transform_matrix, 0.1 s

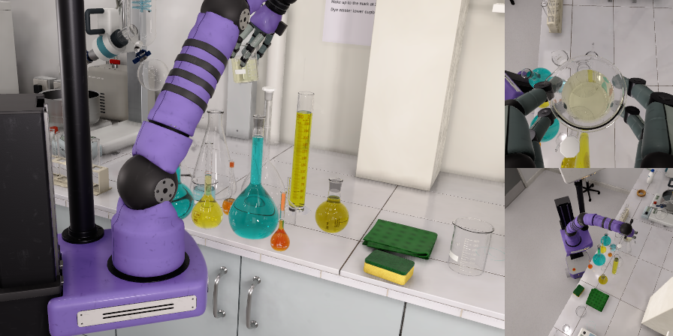R 384 410 407, -36 37 -85, 68 73 3, 60, tips 19 -39 146, 18 36 147, -18 37 146, -18 -38 146. Camera -88 -985 601, 32 89 -33, 94 -33 5
matrix: -0.638 0.679 -0.363 0.384 0.568 0.734 0.372 0.410 0.519 0.031 -0.854 0.407; gripper: 0.060; thumb: 0.019 -0.039 0.146; index: 0.018 0.036 0.147; middle: -0.018 0.037 0.146; ring: -0.018 -0.038 0.146

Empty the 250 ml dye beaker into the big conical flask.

matrix: -0.723 0.629 -0.287 0.381 0.565 0.777 0.279 0.420 0.398 0.040 -0.916 0.365; gripper: 0.045; thumb: 0.018 -0.016 0.141; index: 0.018 0.002 0.136; middle: -0.018 0.003 0.136; ring: -0.018 -0.004 0.136
